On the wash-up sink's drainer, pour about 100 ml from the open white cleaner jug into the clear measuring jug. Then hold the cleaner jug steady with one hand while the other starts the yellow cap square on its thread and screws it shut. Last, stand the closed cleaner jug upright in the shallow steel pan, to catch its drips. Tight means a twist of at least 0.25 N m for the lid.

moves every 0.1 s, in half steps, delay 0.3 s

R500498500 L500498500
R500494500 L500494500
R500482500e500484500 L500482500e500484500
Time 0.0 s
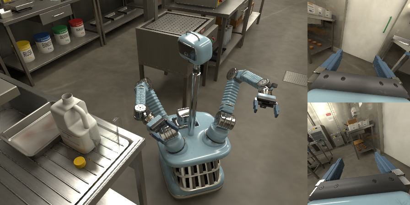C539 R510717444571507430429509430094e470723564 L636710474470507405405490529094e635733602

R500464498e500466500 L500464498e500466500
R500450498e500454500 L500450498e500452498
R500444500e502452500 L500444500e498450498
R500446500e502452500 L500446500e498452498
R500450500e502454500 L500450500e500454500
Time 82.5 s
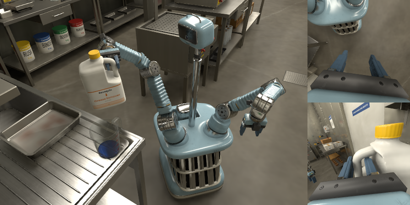C539 R443631470526502403403500474034e483684550 L609723450501599516600501491066e651691503

R380488469497538507500
R382492467497538507500
R385500463499536506500
R389508458499534506500
R392514453499534508500
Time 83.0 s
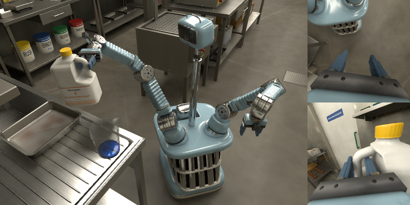C539 R412628465493501400400500507034e474682536 L609723450501599516600501491066e651691503

R394516451499534508500
R399522448501532508500
R409524447501530506500
R426520452501524506500
R448510461503518508500
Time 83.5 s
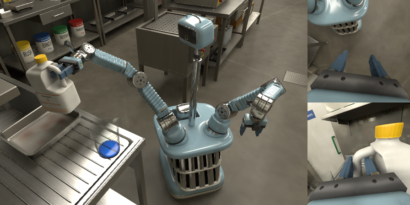C539 R385633456466500406406501534034e465683524 L609723450501599516600501491066e651691503

R476498477503510510500
hold
hold
R510486499
hold
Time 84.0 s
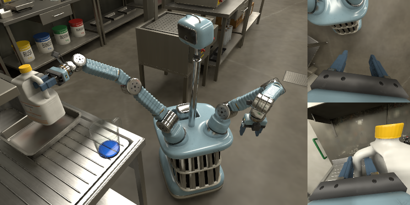C539 R366640446450501414414502550034e457688515 L609722450501599516600501491066e651691503

hold
hold
hold
R509490503
L505498503
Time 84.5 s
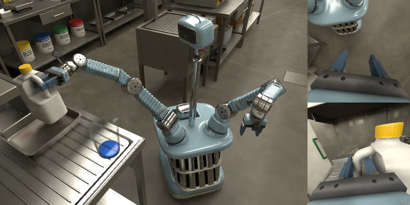C539 R367640446449501414414502551034e458688515 L609723450501599516600501491066e651691503

R509488505
hold
hold
L502498502
R505496503
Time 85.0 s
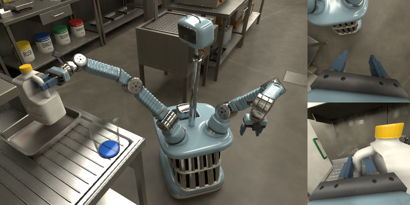C539 R367640446449501414414502551034e458687515 L609723450501599516600501491066e651691504

R505508503
R505526503
R505544505
R505552505503500506500
R507550503
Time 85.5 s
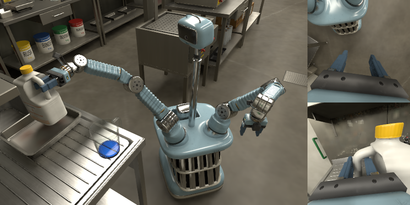C539 R367641446449500414414501551034e460686516 L609723450501599516600501491066e651691503

R512536500
R516522498503500510500
R516510498
R512508498505498507500
R507504503
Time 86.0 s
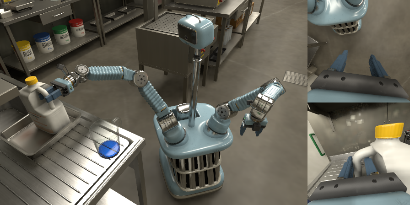C539 R368656445449500414414501551034e466683526 L609723450501599516600501491066e651691503

R505500503
hold
hold
hold
R502496502503500506510
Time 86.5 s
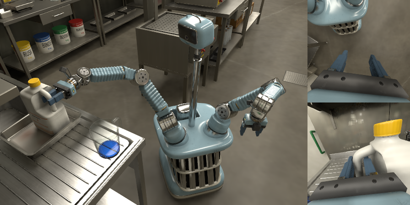C539 R370658444449500414414498551031e467683530 L609723450501599516600501491066e651691503

R506496501503500504507
hold
R504500499500500500500
hold
hold
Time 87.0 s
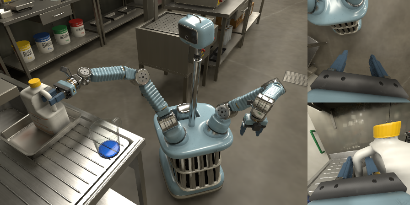C539 R370658444449500414414497551038e467683530 L609723450501599516600501491066e651691503

hold
hold
hold
R501496504
R498496502
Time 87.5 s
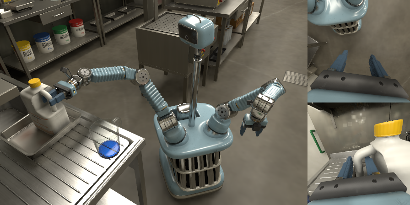C539 R371659444449500414414497551038e468683530 L609723450501599516600501491066e651691503

R498496502
hold
hold
R506496515
R514500528
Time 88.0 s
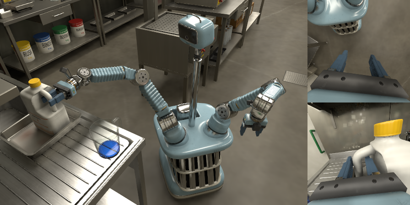C539 R370659444449500414414497551038e467683530 L609723450501599516600501491066e651691503

R528500550
R538500567
R549498582
R551496587
R546496578
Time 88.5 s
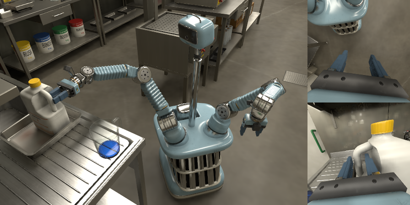C539 R373659449449500414414497551038e470683535 L609723450501599516600501491066e651691503

R535496559
R519496534
R508496513
hold
hold
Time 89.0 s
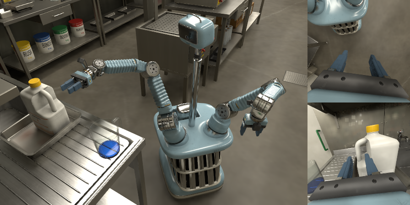C539 R384659467449500414414497551038e482684551 L609723450501599516600501491066e651691503

hold
hold
R498498502
hold
hold
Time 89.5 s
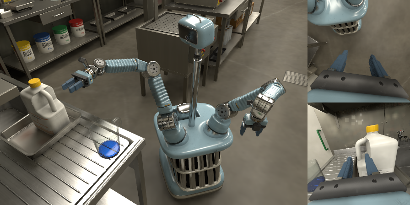C539 R385659469449500414414497551038e483685552 L609723450501599516600501491066e651691503

hold
hold
hold
hold
hold
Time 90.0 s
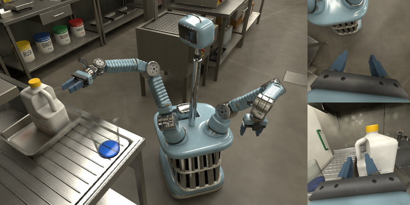C539 R385660469449500414414497551038e483685552 L609723450501599516600501491066e651691503

hold
hold
hold
hold
hold
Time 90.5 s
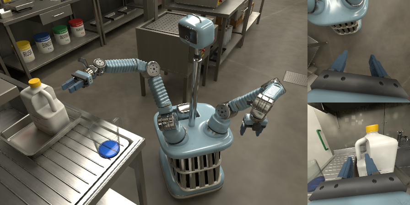C539 R385660469449500414414497551038e483685552 L609723450501599516600501491066e651691503

hold
hold
hold
hold
hold
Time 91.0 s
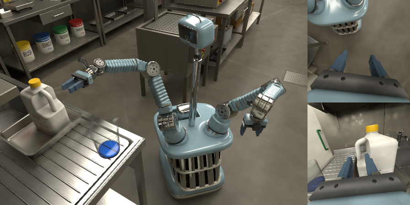C539 R385660469449500414414497551038e483685552 L609723450501599516600501491066e651691503

done
